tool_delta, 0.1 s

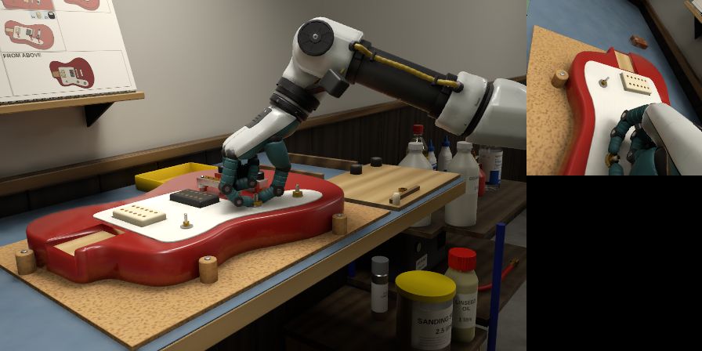R -20 206 664, 0 100 0, -97 0 -23, 2, tips 13 34 107, 23 57 109, 7 45 69, -10 40 63, -21 40 57. Base. Camera 258, -1 24 97, 100 4 0

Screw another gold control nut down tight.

R500500501500500500498t507506496i498495497m500500500r500500500l500500500 B500500500
